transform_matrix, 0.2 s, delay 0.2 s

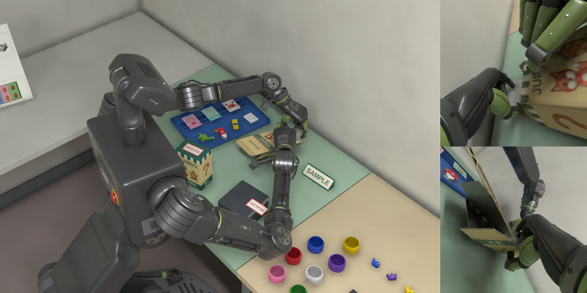R 579 114 57, 52 39 -76, 26 78 57, 31, tips 15 15 108, 16 79 108, 6 44 74, -10 40 66, -22 39 59. L 661 170 16, 2 0 -100, -60 80 -1, 29, tips 12 -17 123, 15 -77 125, 6 -44 72, -10 -41 64, -21 -39 58. Base. Camera -266 -1049 1396, 33 65 -69, 88 -47 -2
right matrix: -0.815 0.261 0.517 0.579 0.494 0.779 0.385 0.114 -0.302 0.570 -0.764 0.057; gripper: 0.031; thumb: 0.015 0.015 0.108; index: 0.016 0.079 0.108; middle: 0.006 0.044 0.074; ring: -0.010 0.040 0.066; little: -0.022 0.039 0.059
left matrix: -0.797 -0.604 0.019 0.661 -0.604 0.797 -0.004 0.170 -0.013 -0.014 -1.000 0.016; gripper: 0.029; thumb: 0.012 -0.017 0.123; index: 0.015 -0.077 0.125; middle: 0.006 -0.044 0.072; ring: -0.010 -0.041 0.064; little: -0.021 -0.039 0.058
base: 0.000 0.000 0.000

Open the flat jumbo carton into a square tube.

right matrix: -0.811 0.264 0.523 0.575 0.501 0.775 0.385 0.145 -0.304 0.574 -0.761 0.068; thumb: 0.016 0.016 0.107; ring: -0.011 0.040 0.066; little: -0.021 0.040 0.059
left matrix: -0.797 -0.604 0.005 0.656 -0.604 0.797 0.000 0.172 -0.004 -0.003 -1.000 -0.002; gripper: 0.032; thumb: 0.015 -0.015 0.124; index: 0.015 -0.080 0.125; ring: -0.010 -0.041 0.065
